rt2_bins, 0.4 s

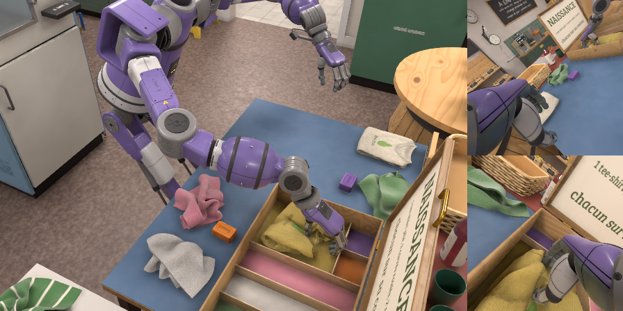R 676 -311 826, -5 0 -100, 100 -1 -5, 52, tips 15 12 124, 21 80 125, 4 77 125, -12 82 122. L 520 199 961, 14 -8 -99, -86 49 -17, 46, tips 15 -16 124, 21 -77 126, 4 -78 125, -13 -78 122. Base. Camera 765 -1006 1699, -33 67 -66, 89 45 0

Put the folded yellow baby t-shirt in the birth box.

0 125 128 131 128 128 128 88 128 129 129 128 128 128 127 131 128 128 127 128 128 128 128 128 128 128 131 128 128 128 128 128 128 128 128 128 128 128 128 128 128 128
